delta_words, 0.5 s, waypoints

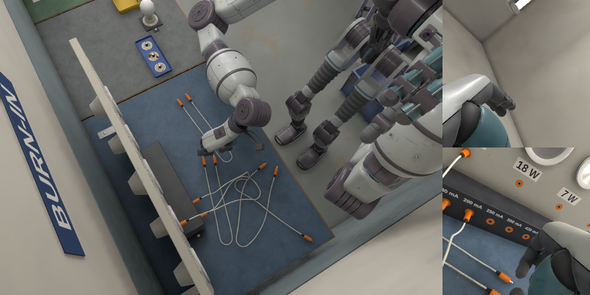R 3 1140 415, 0 100 3, -97 0 -23, 7, tips 24 39 133, 26 78 136, 8 54 93. L 204 375 179, -79 27 -55, 22 96 15, 119, tips 21 14 152, 30 -130 154, 6 -130 154. Base. Camera 2021, 2 94 35, 100 -2 0

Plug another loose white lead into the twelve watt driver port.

R left 48 down 36 away 5 tipnear 2 cw 22 close 1t500500500i500499500m500500501 L right 0t500500500i500500500m500500500 B500500500
